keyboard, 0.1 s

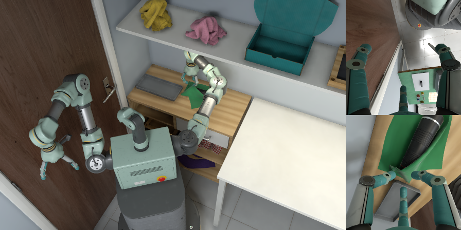R 45 1482 1421, 0 100 0, -47 0 -88, 40, tips 0 -28 147, 24 14 146, -24 14 146. L -562 1234 708, -7 100 2, 98 7 -17, 142, tips 0 82 147, 71 -41 147, -71 -41 147. Base. Camera 1579, -4 79 62, 100 5 0

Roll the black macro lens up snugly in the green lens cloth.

R> d9 s26
